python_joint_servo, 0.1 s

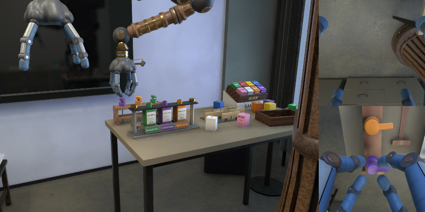R joints 34 60 -96 59 65 -70 -67, 779 -270 162, 0 -1 -100, -13 99 -1, 39, tips 0 -29 179, 29 0 179, 0 29 179, -29 0 179. L joints -50 57 86 104 -58 -101 48, 651 265 360, 0 0 -100, 13 -99 0, 195, tips 0 110 179, 110 0 179, 0 -110 179, -110 0 179. Torso joints 653. Base. Camera -4 834 418, 45 -86 -24, -89 -46 0
right.servo_j([0.600, 1.044, -1.668, 1.022, 1.138, -1.230, -1.172])
right.gripper.move(0.039)
right.move_thumb(0.000, -0.029, 0.179)
right.move_index(0.029, 0.000, 0.179)
right.move_middle(0.000, 0.029, 0.179)
right.move_ring(-0.029, 0.000, 0.179)
left.servo_j([-0.880, 0.996, 1.509, 1.822, -1.013, -1.755, 0.831])
left.gripper.move(0.195)
left.move_thumb(0.000, 0.110, 0.179)
left.move_index(0.110, 0.000, 0.179)
left.move_middle(0.000, -0.110, 0.179)
left.move_ring(-0.110, 0.000, 0.179)
torso.move(0.653)
base.move(0.000, 0.000, 0.000)

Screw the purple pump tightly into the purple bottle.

right.servo_j([0.586, 1.040, -1.658, 1.000, 1.147, -1.223, -1.185])
right.gripper.move(0.038)
right.move_thumb(0.000, -0.030, 0.179)
right.move_ring(-0.030, 0.000, 0.179)
